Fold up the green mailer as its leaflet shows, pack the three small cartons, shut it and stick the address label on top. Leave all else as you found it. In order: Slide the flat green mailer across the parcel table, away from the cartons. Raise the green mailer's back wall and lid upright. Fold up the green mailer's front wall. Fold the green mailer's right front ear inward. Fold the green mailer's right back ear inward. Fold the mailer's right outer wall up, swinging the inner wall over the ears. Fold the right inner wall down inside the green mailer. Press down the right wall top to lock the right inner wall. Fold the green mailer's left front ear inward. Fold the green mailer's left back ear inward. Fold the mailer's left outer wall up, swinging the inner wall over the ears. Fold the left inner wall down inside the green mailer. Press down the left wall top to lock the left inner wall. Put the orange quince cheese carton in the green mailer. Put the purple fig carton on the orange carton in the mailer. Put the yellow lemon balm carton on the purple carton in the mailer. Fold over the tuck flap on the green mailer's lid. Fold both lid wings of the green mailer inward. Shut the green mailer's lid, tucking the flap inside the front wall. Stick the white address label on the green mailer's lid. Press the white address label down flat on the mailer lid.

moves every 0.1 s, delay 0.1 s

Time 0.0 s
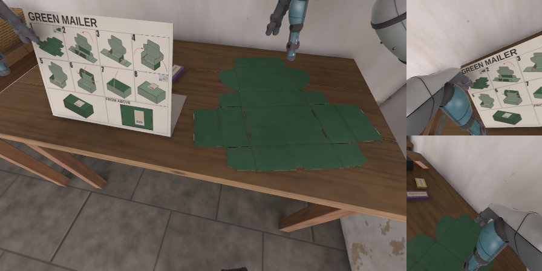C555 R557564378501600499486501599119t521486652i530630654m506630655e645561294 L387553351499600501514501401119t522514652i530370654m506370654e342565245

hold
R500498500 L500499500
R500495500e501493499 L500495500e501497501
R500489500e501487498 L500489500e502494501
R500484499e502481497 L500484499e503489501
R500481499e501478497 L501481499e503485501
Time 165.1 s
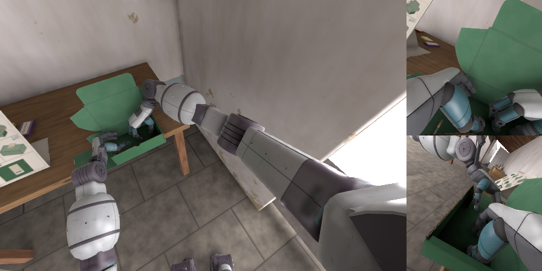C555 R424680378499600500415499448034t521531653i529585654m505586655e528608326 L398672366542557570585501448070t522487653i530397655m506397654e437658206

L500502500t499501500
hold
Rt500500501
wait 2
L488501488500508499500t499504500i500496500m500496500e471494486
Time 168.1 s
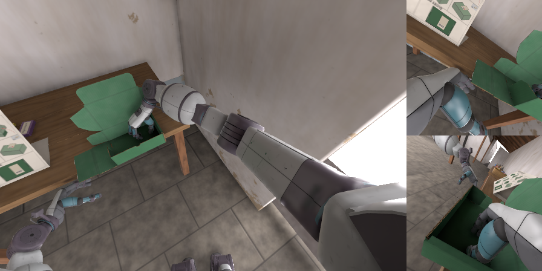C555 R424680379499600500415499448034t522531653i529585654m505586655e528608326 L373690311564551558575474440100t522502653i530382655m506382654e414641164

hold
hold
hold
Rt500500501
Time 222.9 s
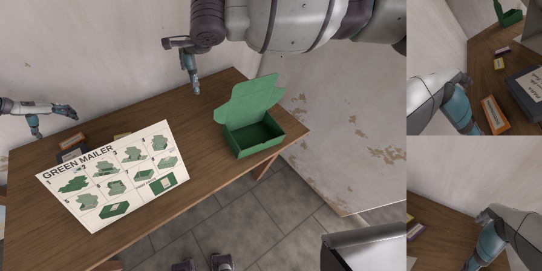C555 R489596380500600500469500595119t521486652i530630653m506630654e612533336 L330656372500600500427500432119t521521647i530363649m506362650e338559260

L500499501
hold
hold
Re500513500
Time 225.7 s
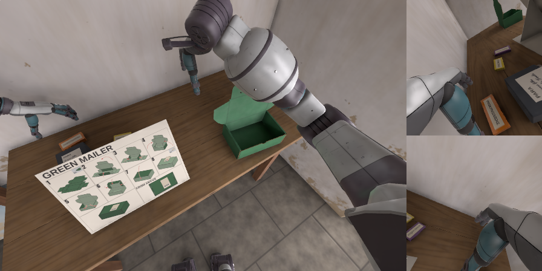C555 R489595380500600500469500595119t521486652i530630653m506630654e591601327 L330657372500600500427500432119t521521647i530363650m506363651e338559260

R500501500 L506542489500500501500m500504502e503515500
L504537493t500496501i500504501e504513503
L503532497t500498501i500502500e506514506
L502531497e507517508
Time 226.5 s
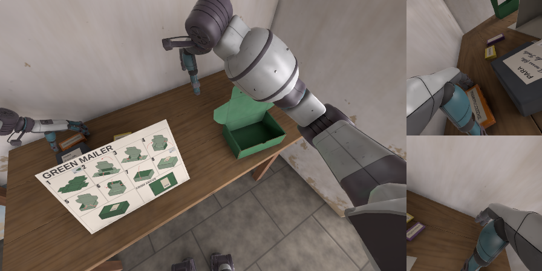C555 R489596379500600500469500595119t521486652i530630653m506630654e591601326 L333680368500600500427499432119t522517650i530368652m506366653e343570263

hold
hold
hold
hold
hold
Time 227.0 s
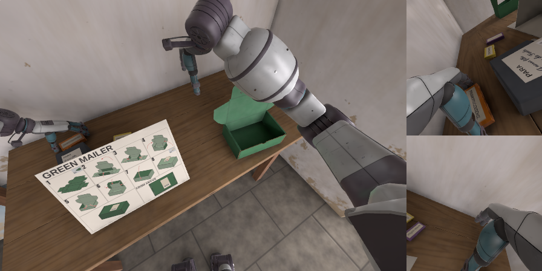C555 R489596379500600500469500595119t521486652i530630653m506630654e591601326 L332680368499600500427499432119t522517650i530368652m506366653e343570263

L499501500
hold
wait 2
Lt500496502i500502502m500503502
Lt500495502i500503502m500505502
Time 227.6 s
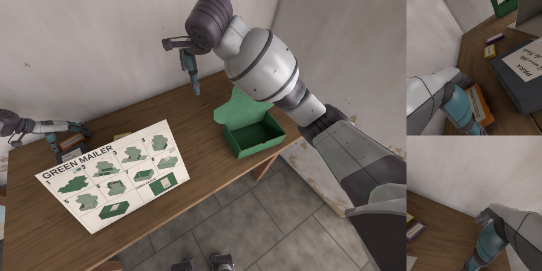C555 R489596379500600500469500595119t521486652i530630653m506630654e591601327 L332680368499600500427500432119t522516651i530368652m506367653e343570263

Lt500495502i500504502
Lt500496502i500505502m500506501
Lt500497501i500504501
Lt500497501i500503501
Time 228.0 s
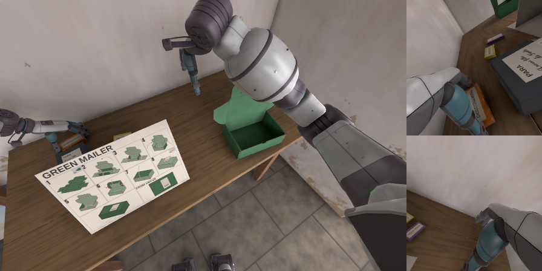C555 R489596379500600500469500595119t521486652i530630653m506630654e591601327 L332680369500600500427500432118t522511653i530374655m506370654e342570263

Lt500494500i500505500m500505500
Lt499499500i500505500m500506500
L500501500t499501500i500502500
Li500497500m500507501
Lm500507501
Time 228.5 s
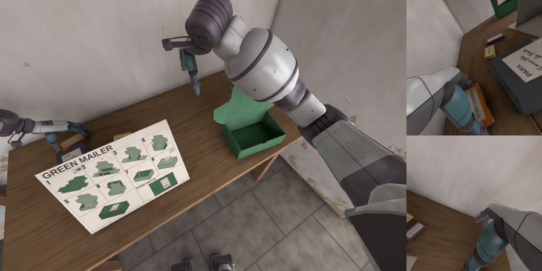C555 R489596379500600500469500595119t521486652i530630653m506630654e591601327 L332680368500600501427500432115t521510653i530377655m506374654e342570263

hold
Lm500506500
Lm500506500
hold
Lt500496501i500502501m500501501
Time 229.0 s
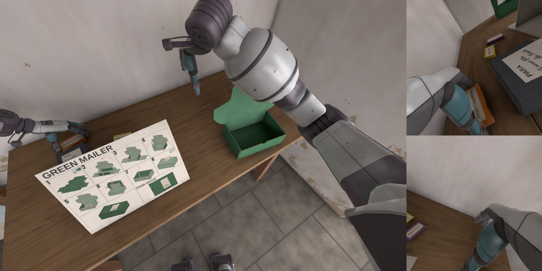C555 R489596379500600500469500595119t521486652i530630653m506630654e591601327 L332680369500600501427500432114t521510653i530374655m506379654e342570263

Lt500492502i500504501m500502501
Lt500489503i500506502m500503501
Lm500504500
Lt500492502i500503501m500503500
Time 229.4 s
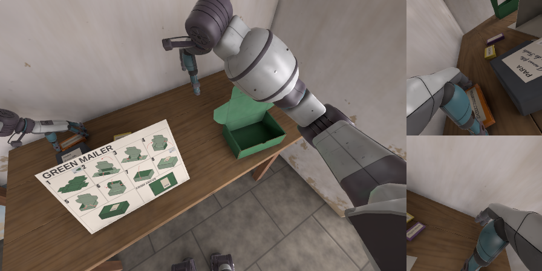C555 R489596379500600500469500595119t521486652i530630653m506630654e591601327 L332680369500600501427500432111t521509653i530376655m506379655e342570263

hold
Lt501491502i500504501m500504500
hold
R511498497 L500494500
R531494493 L501479501
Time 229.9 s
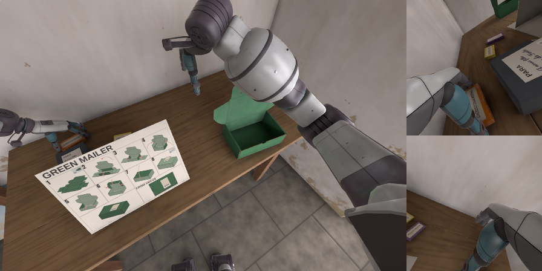C555 R490595379500600500469500595119t521486652i530630653m506630654e593601326 L333679368500600500427500432109t522507654i530376655m506379654e342570262

R548491489500499500500 L508466506
R556490486 L522461513
R558492485499498500500 L535467520e499482507
R557494487 L542475526500501500500e502485514
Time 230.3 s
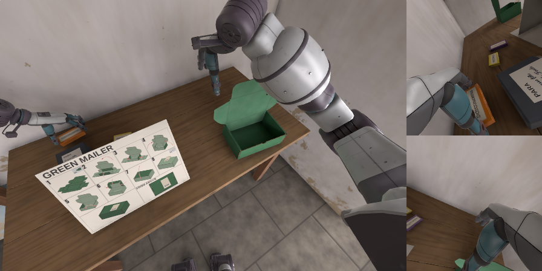C555 R510592374500600501468499595119t521486652i530630653m506630654e610600318 L340666373499600500427500432109t522507654i530376655m506379654e340562262

R556494489 L544481530t499492502i500504501e505489519
R555498489499499499500 L546486530499501499500e508494522
R556498488 L546483530500501499500e509493522
R556501488500499500500 L547481529e510492522
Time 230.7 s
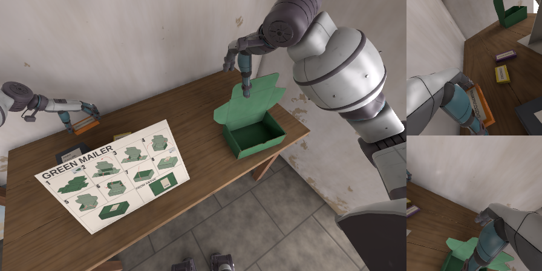C555 R533590369500600500466500594119t521486652i530630653m506630654e632595302 L358659385500600500426500433110t521508654i530376655m506379654e343558269

R557507489 L548482525e510492522
R556511490 L549481524500501500500e510491521
R553514492 L546481521e509490519
R547517493 L544482517e508490516
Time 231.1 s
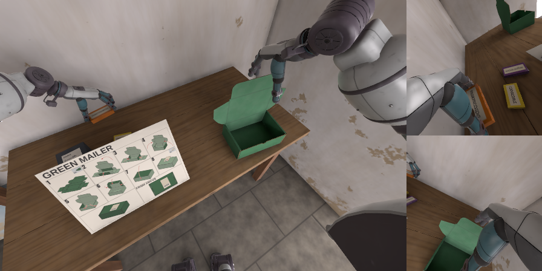C555 R556594365500600500465500594119t521486652i530630653m506630654e651587281 L378651395500600500425500434110t521508654i530376655m506379654e347555278

R542518495500499500500 L539483513e507489514
R535517496e527467460 L534484510
R529517496e524461467 L529487506500501500500
R525516497e520460472 L526488505
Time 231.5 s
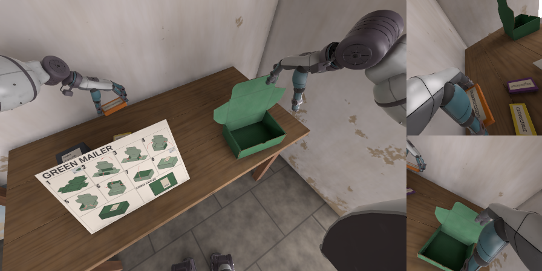C555 R572602363500600500464500593119t521486652i530630653m506630654e663574264 L394644400499600500425500434110t521508654i530376655m506379654e349550283

R524515497e515468475 L526488506
R523514497e508489477 L524488505
R522516495e501516477 L524491503
R521514496e495533478 L523487504
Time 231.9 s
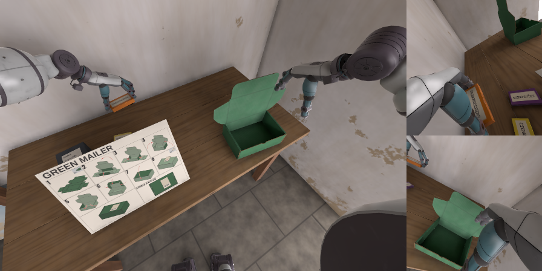C555 R580607362500600500465500594119t521486652i530630653m506630654e667568254 L402641401499600500425499434110t521508654i530376655m506378654e351547286

R522515495e491540478 L524486504
R526520492e491539472 L529486502500501500500
R532526487e491536463 L537482502
R535529481500499499500e490532457 L545476502
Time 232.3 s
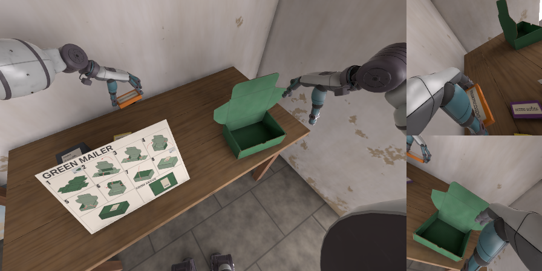C555 R591615358500600500465500594119t521486652i530630653m506630654e664584242 L414635403500600500424500435110t521508654i530376655m506378654e354543290

R535532473 L549474501
R531533466500499499500 L550474499
R523532459500499499500 L551472499t499492502m501505501e515478516
R516530455 L550473497e516476516
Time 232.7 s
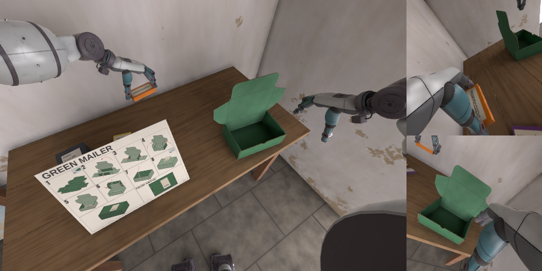C555 R603628346500600501463499593119t521486652i530630653m506630654e657597220 L434624403499600500424500435110t521508654i530376655m506378654e359535296

R512530452499499499500 L551474496500501500500e518476517
R510534456499498500500 L551475495e518478517
R507539465 L551474495e520477517
R505536476 L551475495e522477516
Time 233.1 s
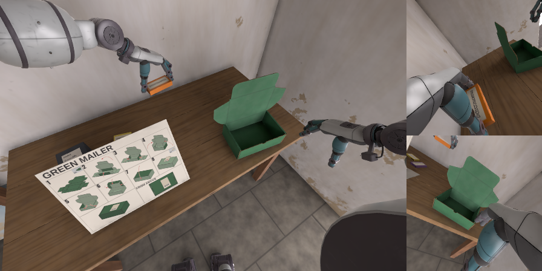C555 R608641328500600501461499592119t521486652i530630653m506630654e648603197 L455614401499600500424500435110t521508654i530376655m506378655e367525303

R502520489 L552476494500501499500e524478517
L552478494e525478517
L552481492499501500500
L553480492
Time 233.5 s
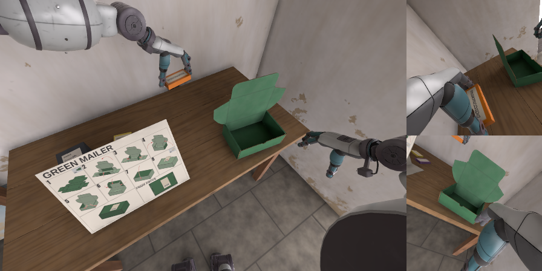C555 R608647325500600500461500592119t521486652i530630653m506630654e646604193 L476605398500600500423500436110t521508654i530376655m506378655e377516310

R500499500 L553479491e531479516
L554483488e533479516
L554485488501501500500e534480515
L554488487e535483515
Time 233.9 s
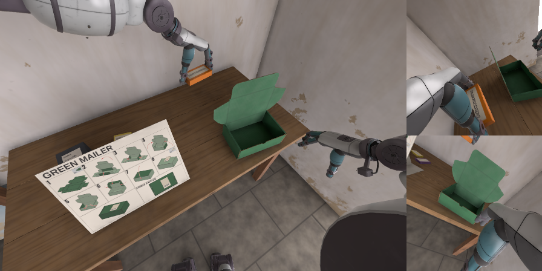C555 R608647325500600500461500592119t521486652i530630653m506630654e646604193 L498598394499600500423499437110t521507654i530376655m506378655e390508317

L554489487e536483514
L554491485500501499500e537484513
L554494483
L554495482500501500500
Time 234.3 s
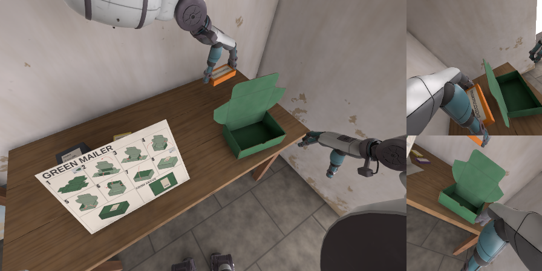C555 R608647325500600500461500592119t521486652i530630653m506630654e646604193 L520594388500600500422500438110t521507654i530376655m506378655e405501322

L554497481500501500500e542490511
L554499481e544490510
L554499481e544491509
L553506481500501500500e544497509
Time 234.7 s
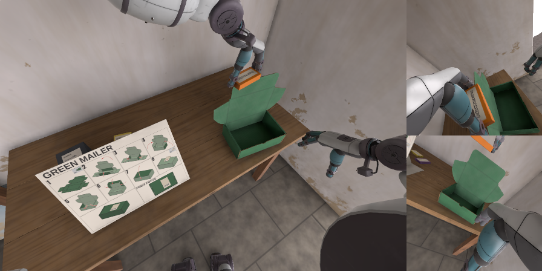C555 R608647325500600500461500592119t521486652i530630653m506630654e646604193 L543594381500600500421499438110t521507654i530376655m506378655e423498326

L550514482t501492502m500505500e544503509
L542524485501501499500e539509509
L529540489e526528513
L516551493e511547515
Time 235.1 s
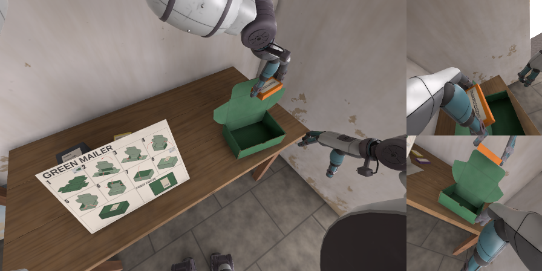C555 R608647325500600500461500592119t521486652i530630653m506630654e646604193 L560604374499600500421500439110t522508654i530376655m506379655e438502331

L506555498e505549513
L501555500e501551510
L499557499e497558509
L500557499
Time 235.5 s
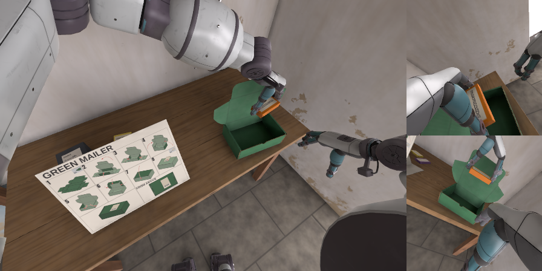C555 R608647325500600500461500592119t521486652i530630653m506630654e646604193 L562627374500600500421500439110t522508654i530376655m506379655e440524335

L500557500
L500557499
L499557499e500556499
L499547499e499550497
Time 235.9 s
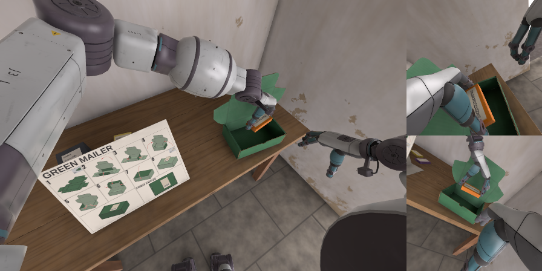C555 R608647325500600500461500592119t521486652i530630653m506630654e646604193 L562650374500600500420500439110t522508654i530376655m506379655e440545336

L499526500t499492501i499505501e499529498
Le499507499
hold
L500500498
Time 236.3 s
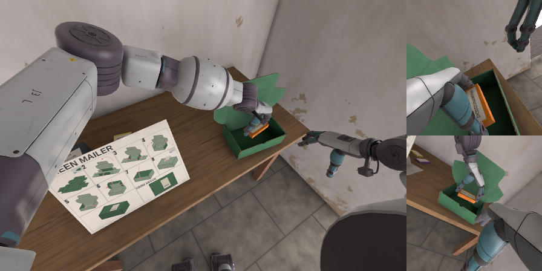C555 R608647325500600500461500592119t521486652i530630653m506630654e646604193 L562657374500600500421500439108t521507653i530377656m506379655e440552335

hold
hold
R501501501
R501502502
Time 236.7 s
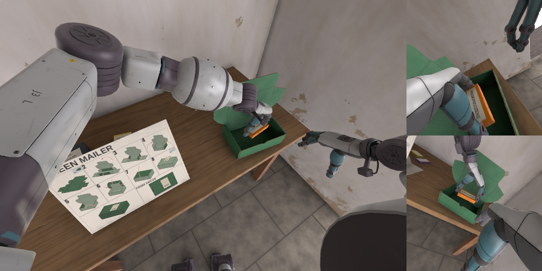C555 R608647325500600500461500592119t521486652i530630653m506630654e646604193 L562657374500600500421500439108t521507653i530377656m506379655e440552335

hold
hold
hold
L500513500
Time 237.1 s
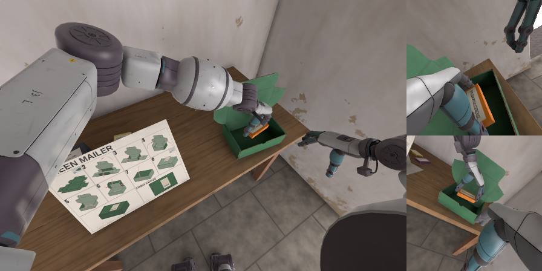C555 R608647326500600500461500592119t521486652i530630653m506630654e646604194 L562657374500600500421500439108t521507653i530377656m506379655e440552335

L500527500
L500537499
L500534501e507524496
L499533500e507522496
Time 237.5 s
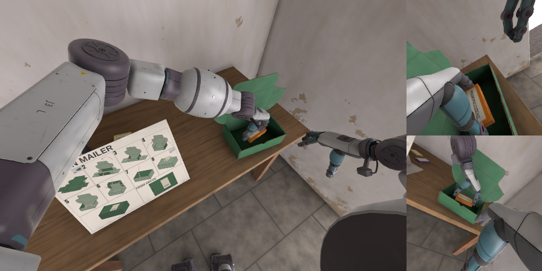C555 R608647326500600500461500592119t521486652i530630653m506630654e646604194 L562671374500600500421500439108t521507653i530377656m506379655e442562334

L499531500e503528494
L500525499e499531493
L500516500e498525493
L500507501e498513496
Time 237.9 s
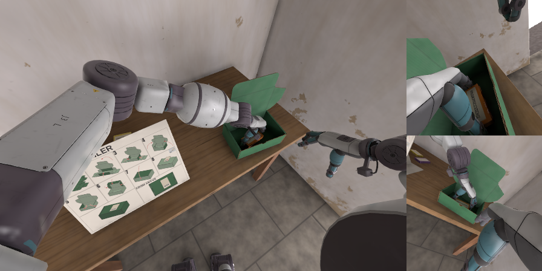C555 R608647326500600500461500592119t521486652i530630653m506630654e646604194 L562679374500600500421500439108t521507653i529378656m506379654e443572332

Lt499493502i501503501m500504500
hold
hold
Lt500493501i500502500m500502500
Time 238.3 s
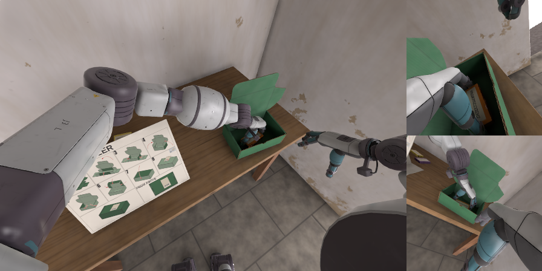C555 R608647326500600500461500592119t521486652i530630653m506630654e646604194 L562679374501600501421501439110t521509653i530377656m506380654e442573331

L499503500t500497501i500501500m500501500
L499502500t500499500i500499500m500499500
L499499500t500501500
L499487500i500499500m500499500
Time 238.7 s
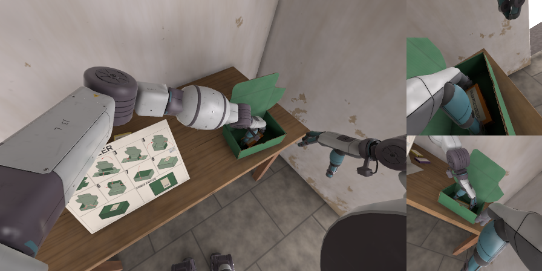C555 R608647326500600500461500592119t521486652i530630653m506630654e646604194 L562679374500600500421500439113t521510653i530375655m506378654e442573331

L499471499t500501500m500499500
L499456494500503501500t500503499i500498499m500497500e490466507
L497451486499507501500t500507498i500493497m500491501e488458508
L495453476499512500500t500510496i500488495m500487498e485454507
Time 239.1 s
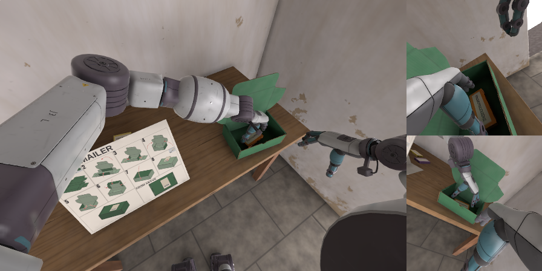C555 R608647326500600500461500592119t521486652i530630653m506630654e646604194 L561664371500600501418500443116t521512652i530376655m506375654e438562334

L492457469499516500500t501507497i500488495m500490497
L489463467499519500500i500491496
L484469470499521500500
L477477477499521500500e476475498
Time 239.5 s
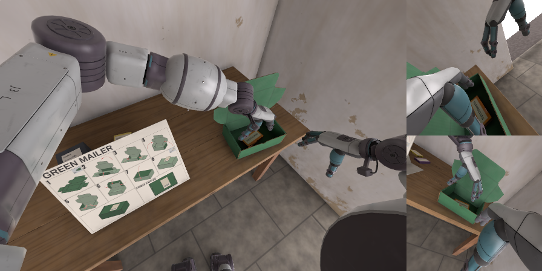C555 R608647326500600500461500592119t521486652i530630653m506630654e646604194 L557649359500600501406500465119t522519649i530370653m506365652e431545335

L471482485499520500500e469487495
L463488494498520500500e465498492
L458490501498521501500e461506490
L453494506498521500500e458519487
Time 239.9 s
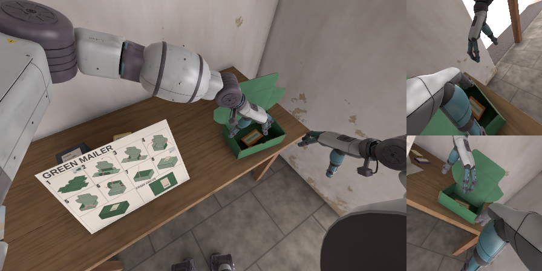C555 R608647326500600500461500592119t521486652i530630653m506630654e646605194 L543642356500600501400500493119t522519650i530370653m506365651e417542332

L451498509498520500500
L447499514499520500500
L445501516499520500500e467525483
L444503518499520500500e473520485
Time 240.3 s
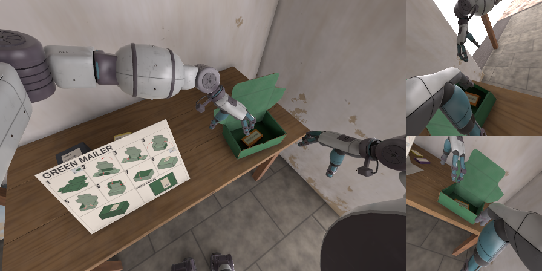C555 R608647326500600500461500592119t521486652i530630653m506630654e646604194 L522642360500600501402500521119t522519649i530370653m506365651e401553325

L444503519499519500500e479514488
L444505518499519501500e483512490
L444506518499519501500e486509491
L444506516500519501500e488506493
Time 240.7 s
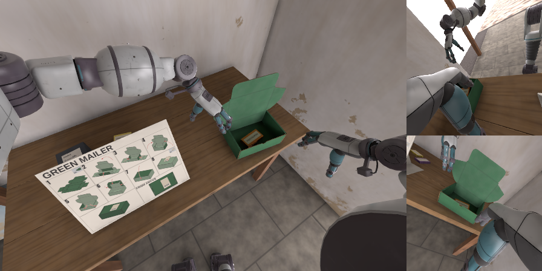C555 R608647326500600500461500592119t521486652i530630653m506630654e646604194 L500643368500600500411500546119t522519649i530370653m506365651e392558321

L443506515500519501500e490503494
L442508513499519501500e491502494
L442507512499519501500e493501495
L442509509500519501500e492501495
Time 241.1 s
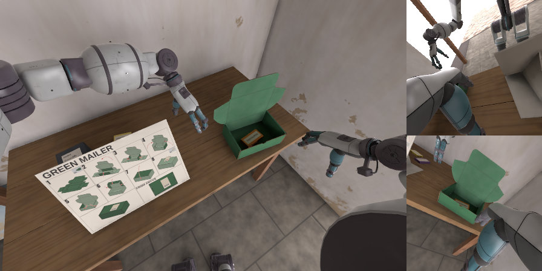C555 R608647326500600500461500592119t521486652i530630653m506630654e646604194 L477645373501600500427500568119t522519649i530370653m506365651e388559318

L443510507500519501500e492500495
L442510505500519501500e492499495
L441511503500518502500e492499495
L441512502500518502500e491499494
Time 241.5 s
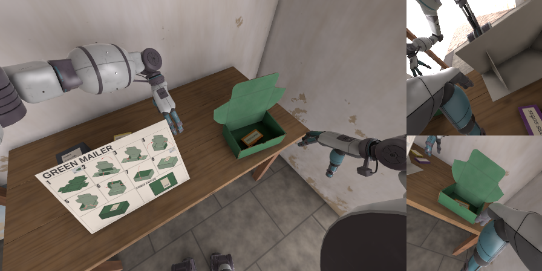C555 R608647326500600500461500592119t521486652i530630653m506630654e646605194 L453649375501600501447500585119t522519649i530370653m506365651e384559315

L443513501499518501500e492500495
L447515501499517501500e493501496
L455516501500514501500e495502496
L472511500500509502500
